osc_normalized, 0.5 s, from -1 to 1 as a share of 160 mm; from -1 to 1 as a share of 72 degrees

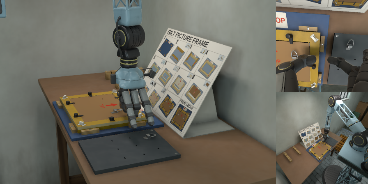R 544 -197 53, 0 2 -100, -7 -100 -2, 32, tips 0 -29 158, 30 124 157, 0 26 160, -30 123 159. Base. Camera 26 -1308 538, 42 85 -31, 90 -45 0

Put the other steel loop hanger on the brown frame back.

[0.099, -0.582, -0.106, -0.008, -0.001, 0.015, 0.58, 0.000, 0.000, 0.000, 0.000, 0.000, 0.000, 0.000, 0.000, 0.000, 0.000, 0.003, -0.006, 0.000, 0.000, 0.000]
